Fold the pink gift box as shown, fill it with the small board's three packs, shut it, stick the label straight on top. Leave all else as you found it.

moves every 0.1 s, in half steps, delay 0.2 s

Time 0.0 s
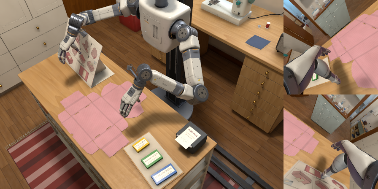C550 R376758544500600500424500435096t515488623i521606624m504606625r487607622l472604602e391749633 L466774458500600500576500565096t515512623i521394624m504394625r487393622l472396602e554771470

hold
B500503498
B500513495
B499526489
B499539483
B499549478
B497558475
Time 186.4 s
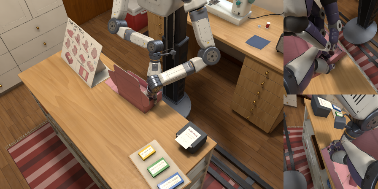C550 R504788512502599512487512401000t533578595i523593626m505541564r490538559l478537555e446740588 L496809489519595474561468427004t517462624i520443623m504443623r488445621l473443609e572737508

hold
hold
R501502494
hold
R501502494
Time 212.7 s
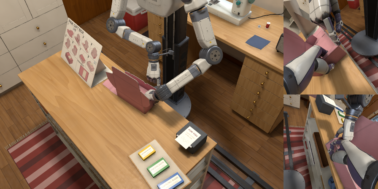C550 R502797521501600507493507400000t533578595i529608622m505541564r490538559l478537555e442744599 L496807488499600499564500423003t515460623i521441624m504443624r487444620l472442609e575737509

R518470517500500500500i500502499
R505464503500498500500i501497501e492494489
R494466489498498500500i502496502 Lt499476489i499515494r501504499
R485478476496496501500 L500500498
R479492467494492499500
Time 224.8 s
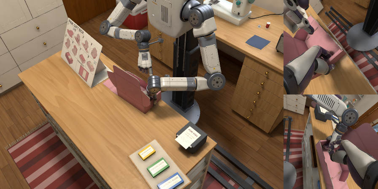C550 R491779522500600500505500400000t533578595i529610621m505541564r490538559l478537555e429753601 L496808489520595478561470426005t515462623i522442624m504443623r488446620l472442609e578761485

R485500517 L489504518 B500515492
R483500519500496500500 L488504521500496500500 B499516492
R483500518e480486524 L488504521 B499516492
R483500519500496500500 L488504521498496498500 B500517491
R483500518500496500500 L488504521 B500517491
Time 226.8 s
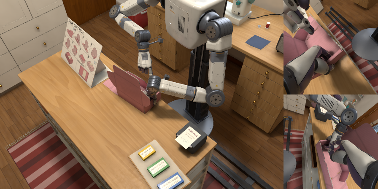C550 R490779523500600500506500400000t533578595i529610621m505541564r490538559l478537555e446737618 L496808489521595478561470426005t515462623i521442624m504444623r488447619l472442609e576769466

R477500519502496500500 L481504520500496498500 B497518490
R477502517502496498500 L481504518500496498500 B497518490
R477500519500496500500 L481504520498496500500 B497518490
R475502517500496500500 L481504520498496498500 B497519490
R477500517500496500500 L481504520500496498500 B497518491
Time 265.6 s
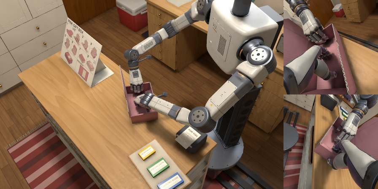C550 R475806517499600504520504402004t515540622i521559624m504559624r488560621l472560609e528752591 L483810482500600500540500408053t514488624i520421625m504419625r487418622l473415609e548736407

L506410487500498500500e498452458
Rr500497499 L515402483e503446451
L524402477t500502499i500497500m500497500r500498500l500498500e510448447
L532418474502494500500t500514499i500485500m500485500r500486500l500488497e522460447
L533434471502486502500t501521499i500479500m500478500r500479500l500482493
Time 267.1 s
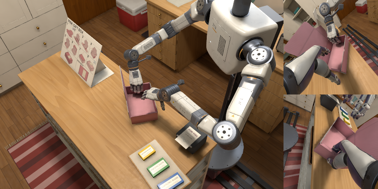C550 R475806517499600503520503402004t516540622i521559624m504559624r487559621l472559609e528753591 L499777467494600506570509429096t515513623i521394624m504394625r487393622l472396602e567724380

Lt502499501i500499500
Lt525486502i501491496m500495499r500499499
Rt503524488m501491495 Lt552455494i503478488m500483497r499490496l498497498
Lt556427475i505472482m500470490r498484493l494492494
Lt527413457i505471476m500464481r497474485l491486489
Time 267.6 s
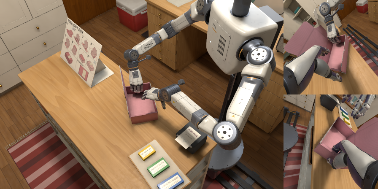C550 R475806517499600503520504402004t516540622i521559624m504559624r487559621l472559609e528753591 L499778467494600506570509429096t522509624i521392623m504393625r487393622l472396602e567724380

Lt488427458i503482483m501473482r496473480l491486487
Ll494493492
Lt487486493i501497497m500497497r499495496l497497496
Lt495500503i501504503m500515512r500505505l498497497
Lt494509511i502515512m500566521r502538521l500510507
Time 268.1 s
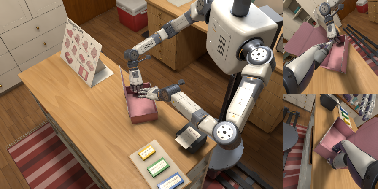C550 R475806517499600503520504402004t516540622i521559624m505559623r487559621l472559609e528753591 L499778467494600506570509429030t560399576i526360601m505349604r482357599l462381590e567724380

Lt486515515i502524517m501603488r506587506l508553514
Lt476519515i502519512m501585450r507594460l516580487
Lt476509505m501539443r504559442l514563457
Lt485504501l511524456
Lt495507495i500506503m500500490r501500487l503503480
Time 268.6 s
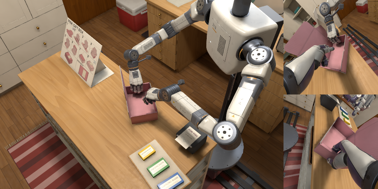C550 R475806517499600503520504402004t516540622i521559624m505559623r487559621l472559609e528753591 L499778467494600506570508429000t545416597i529384618m505458583r489460588l471453591e567724380

Lt502507498m500500496r500499494l501500495
L500502508t500502498r500498495l500500496
Rt504523489m500490495r501497499 L500504533500494498500t500502500
L500508561497490496500
L499510588495486495500t500502501e445532562
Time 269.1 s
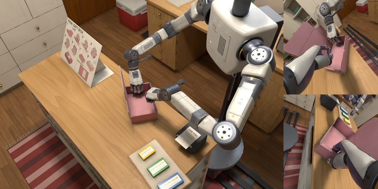C550 R475806517499600503520504402004t516540622i521559624m504559623r487559621l472559609e528753591 L499778468494600506570508429000t533420594i529390621m505460564r490462559l478463556e567725380

L499512602495484493500
L501512610495484493500
L500516606495484495500
L495526593495486497500
L495540578498488498500
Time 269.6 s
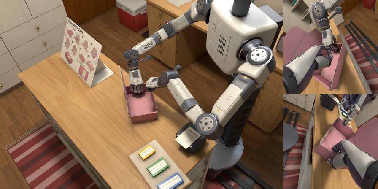C550 R475806517499600503521504402004t516540622i521559624m504559623r488559621l472559609e528753591 L500781491499600502579502439000t533422594i529391622m505460564r490462558l478463555e554733396

L493542556500490500500
L493536536500494500500
L495520517
L497508507
hold
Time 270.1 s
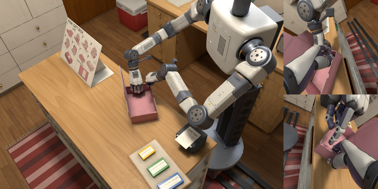C550 R475806517499600503521504402004t516540622i521559624m504559623r488558621l472559609e528753591 L498789506501600500584499446000t533422595i529391622m505460564r490462558l478463555e548741414

hold
L499510496
L498520492e503502495
L498524490e505502493
L500518492
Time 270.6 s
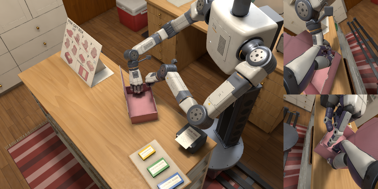C550 R475806517499600503521504402004t516540622i521559624m504559623r488558621l472559609e528753591 L498791506500600500584500445000t533422595i529391622m505460564r490462558l478463555e548742415

L503514493
Rt503523490i499487495m501489494 L505516493
L505520493
L504522491498498498500i499503501
Rt504524489i500485495m500488494l500499500 L504526491
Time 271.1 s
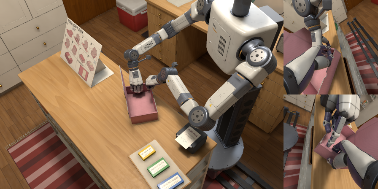C550 R475806517499600504520504402004t516540623i520559624m504559623r488559621l472559609e528753591 L498794504499600501584501445000t533422595i530388620m505460564r490462558l478463555e550743413

L504528489
L504530489i497506503
L502532489i497507503
L500530492i496508504
Li495512505
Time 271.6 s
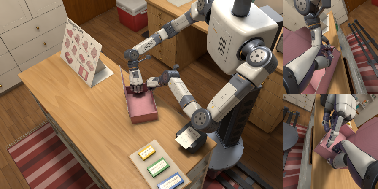C550 R475806517499600504520504402004t515540623i521558625m504558623r488558621l472558609e528753591 L499795503496600504584505445000t533422595i532381617m505460564r490462558l478463555e553745411

L498526492i495514506
Li494515507
Li494516507
L497526494487498486500i494517507
L497526493484498483500i495519507
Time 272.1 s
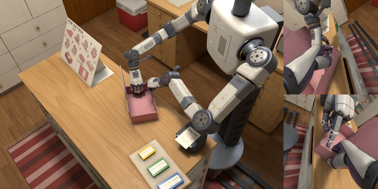C550 R475806517499600504520504402004t515540623i521558625m504558623r488558621l472558609e528753591 L500796503495600505583506445000t533422595i531380617m505460564r490462558l478463555e554745410

R498504500502500500500 L496526491482498481500i495521507
R498506500506500501500 L498530488482496479500i494521507
R498508500511500502500 L500534488481496477500i494522507
R498508500513502504500 L500536488479496476500i494523508
R498510498515502503500 L497538486479498474500i494525508
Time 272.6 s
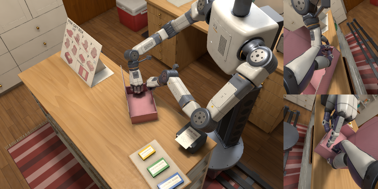C550 R475806516498600506520507402004t515540623i521559625m504558624r488558621l472558609e528752590 L499795503500600502583501445000t533422595i530382617m505460564r490462558l478463555e552744411

R498512498515500501500 L499542486479498474500i494526508
R498512500510500500500 L499544486479496476500i494528508
L499546486479496477500i493529509
Rm501487493 Li493530509
L501548485i493531509
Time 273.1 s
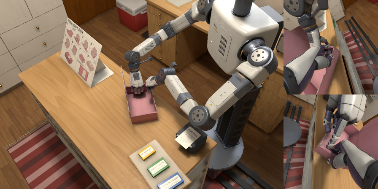C550 R476806516496599516520516403004t515539623i521559625m504558624r488558621l472558609e526752589 L499794503506600500583495444000t533422595i530382617m505460564r490462558l478463555e549742413

Li493532509
L502546487i492533508
L502534491484498489500i492534508
L500518500489500496500
R498508502 L499494506494502503500i493534508e489490506
R498504502502500500500 L499470506497504507500i496527505
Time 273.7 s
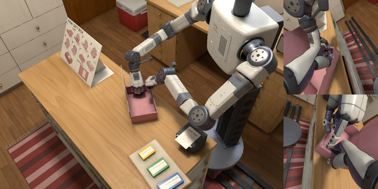C550 R476806516496599516520516403004t515539623i521558625m503558623r488558620l472558609e526752589 L499794503505600500583496444000t533422595i529385619m505460564r490462558l478463555e549742413

R498502502 L500434492502504508500i501501500
L507430462i503489499
L507440431500504500500i503485498
L506454415500508500500i504487498
L503472402502512502500i503488497
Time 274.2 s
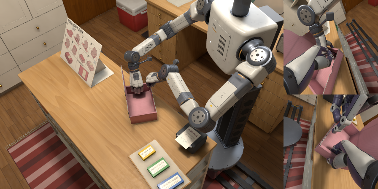C550 R475806517496599517520517404004t516539623i521559625m503558623r488558620l472558609e525752589 L499783499499600501582501442000t533422595i525407626m505460564r490462558l478463555e549738408

L499480400505514505500i502490497e552456411
R500504500 L498488403505516505500
L495490409505516505500
L498492425505514503500
L497494443503510504500
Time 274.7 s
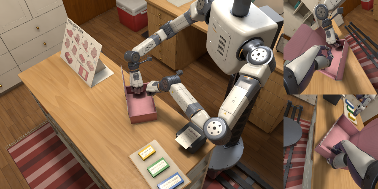C550 R475806517496599517520517404004t516539623i521558625m503558623r488557620l472558609e525752589 L500776478496600503576505435000t533422595i528391622m505460564r490462558l478463555e559728387

L498498470502506502500
hold
hold
hold
hold
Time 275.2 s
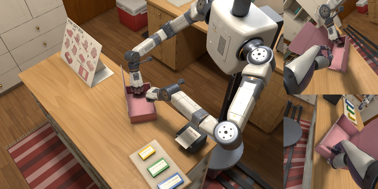C550 R475806517496599517520517404004t516539623i521558625m503558623r488557620l472558609e526752589 L499775466494600506570509429000t533422595i528390622m505460564r490462558l478463555e567723379

hold
Lt500506508i499500501m500501505r500501501
Lt497528524i497501501m500500522r500504513l501502504
Lt491556530i494503502m499474552r499492544l501502527
Lt485576519i494504502m499441553r497458560l498479550
Lt486558506m499443533r498431544l491441544
Rm502487492r499499500 Lt491536497m500465508r499441516l493437519
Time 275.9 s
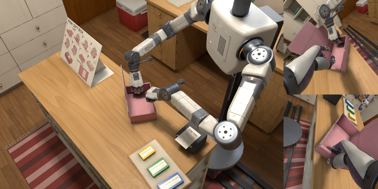C550 R475806517496599517520517404004t516539623i521558625m503558623r488557620l472558609e525752589 L499775466494600506570509429010t530450619i525391623m505459593r490466578l479467564e567723379

Lm500482500r500470500l497456496
Lr500490498l501486495
Lt499502499l501493496
R498504498 L500500498500498500500t499491501i500505501m500506500r500505500l500504502
R488504492500498500500 L500502492500490500500i500512501m500512500r500511500l500504502
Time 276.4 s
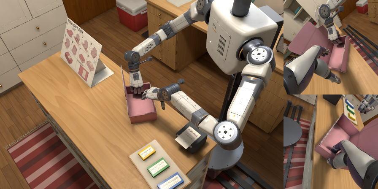C550 R475806516496599517520517404004t516539623i521558625m506557623r487557621l472558609e525752589 L499775466494600506570509429096t516511623i521394624m504397626r488395622l471400605e567723379

R477504484500494500500i499486494r501498499 L499504486500480498500t500492501i500507501r500506500l500504502
R469504477500492500500 L498506480500470498500i500504500r500505500
R467504478t501519493i499490496m499490495 L497504476500464498500t500495501m499500500
R479502486500496502500t500507498i500496499m499497498r499500500 L499506474500462498500t500488501i500506501m500501500
R491498496t500499500i500501500m500501500r499502500l500501500 L499504474499462496500t500498500i500501500
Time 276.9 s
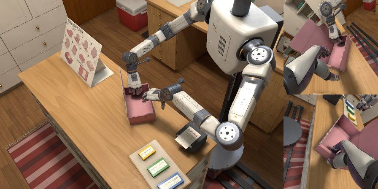C550 R472806514496599516523517404004t517539623i521558625m506557623r488557620l472558609e522752585 L499776464494600505578508438082t515502624i521404626m504405625r488403622l472404607e569725378

R500474500t500498499i500504500m501504500r499504500l500504500 L501506473499460496500t500494500i500503500m500503500
R502444502500500500500t500496499i500505500m501505500r500506500l500506500 L499504474499460496500t500507499i500498499m500499500
R502414502t500487500i500511500m500512501r500511501l500511500 L501506473497460496500t500506499m500499500e503512506
R505404503500502500500t499489501i500508500m499509502r501508501 L499504474498462498500
R505416513494508499500t499491501i500506500m499507502r501507501l500509500 L501506475498462498500
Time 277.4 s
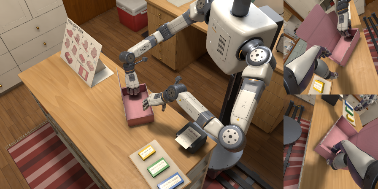C550 R469801512495599516525517405011t516535623i521562625m506561623r487561620l472561609e520750583 L499777457496600504595505468072t515495625i521408626m504407625r488405622l472404607e573730379

R505442526487516498500m499502501r500504501 L501506475499460496500
R506470540481522498500 L499506476499460496500
R507486548475526499500r500501500l501501500 L499506476499462496500
R508492551473528499500m499501500 L499506474498462498500
R507492549476530501500e558490568 L501506473498462498500
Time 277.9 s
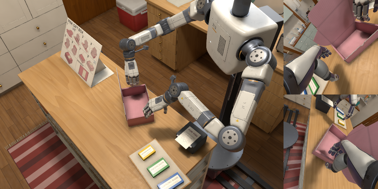C550 R471784516496599510516510402033t515523624i521571625m505571625r487571622l472573609e521746592 L499778450497600502600503502080t515501624i521406625m504406625r488405622l472404607e574733381

R507492548476530501500 L503506465499460496500
R507494548476528501500 L505504454499462496500e504500497
R507494548475528499500 L513506439499472496500
R506494544478526500500 L518506425498482498500
R507494535482522499500 L525510410500488500500
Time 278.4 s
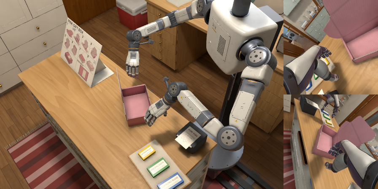C550 R473782528496599488491488401034t515523624i521571625m504572625r488572622l473574609e537744608 L500779442500600501594500535080t515501624i521406625m504406625r488405622l472404607e574736383

R505496526488516500500 L529508399500490500500
R503498516494508499500 L530510390500492500500e578456450
L530508390500492500500
L530508390500492500500
R498500500500500500500 L530508390500492500500
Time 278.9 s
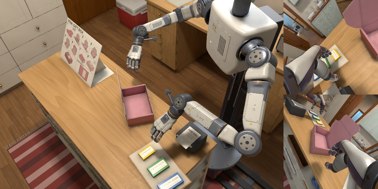C550 R474780536493597475475474407034t515523624i521571625m504572625r488571622l473574609e548743616 L506781419500600500589500546080t515501624i521406625m504406625r488405622l472404607e589730373

R500500500 L532508390500492500500
L532508390500492500500
L531508388500490500500
L531508388498490500500
L530508390498492500500
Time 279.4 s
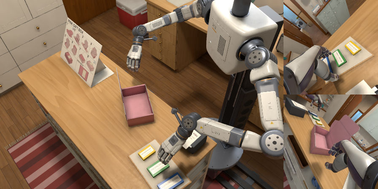C550 R474780536493597475475474407034t515523624i521571625m504572625r488571622l473574609e548743616 L514783392500600501585500552080t515501624i521406625m504406625r488405622l472404607e607718365

L532508390500492500500
L530508392500492500500
L529508399500492500500
L523506420500494500500
L517504438500494500500
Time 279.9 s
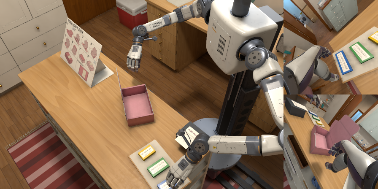C550 R474780536493597475475474407034t515523624i521571625m504572625r488571622l473574609e548743616 L520785367500600500582500558080t515501624i521406625m504406625r488405622l472404607e619709363

L508502466
L504500487
hold
hold
hold
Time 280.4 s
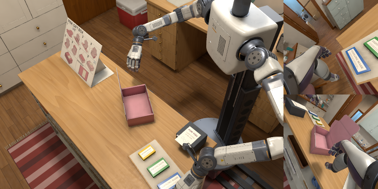C550 R474780536493597475475474407034t515523624i521571625m504572625r488571622l473574609e548743616 L525786351500600501579499561080t515501624i521406625m504406625r488405622l472404607e622706363

hold
hold
R502498500
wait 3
L496528503e490508500
L495556507e480522502
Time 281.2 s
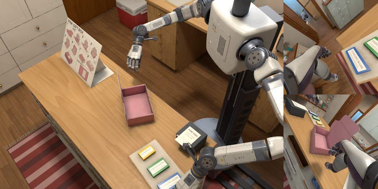C550 R474780536493597475475474407034t515523624i521571625m504572625r488572622l473574609e548743616 L525786351500600500579499561080t515501624i521406625m504406625r488405622l472404607e622706363

L492582510e474538505
L492590510e469548508
L494584509
L494566509
L490540514
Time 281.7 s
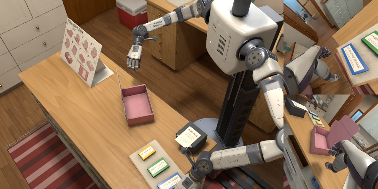C550 R474780536493597475475474407034t515523624i521571625m504572625r488571622l473574609e548743616 L524800352501600501579499561080t515501624i521406625m504406625r488405622l472404607e617713364

L486520521
L482506524
L479502528
L476500533
L476500533
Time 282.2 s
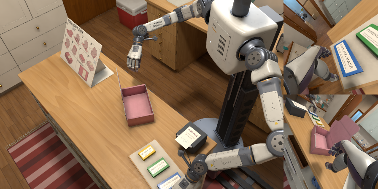C550 R474780536493597475475474407034t515523624i521571625m504572625r488571622l473574609e548743616 L521810356501600500579499562080t513501624i521406625m504406625r488405622l472404607e612720366

L476500533t503500501
L477500531
L477500531t504500501
L479500528
L485500519i501500501
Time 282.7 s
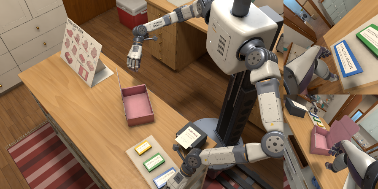C550 R474780536493597475475474407034t515523624i521571625m504572625r488572622l473574609e548743616 L516810363501600500579499561080t513501625i520406625m504406625r488405622l472404607e608723367

Lt502498500i501502501m500501500
Lt501492501i500505501m500503500
Lt502484501i500509500m500505500
Lt502481501i500510501m500505500
L500486500t502490500i500504500m500502500
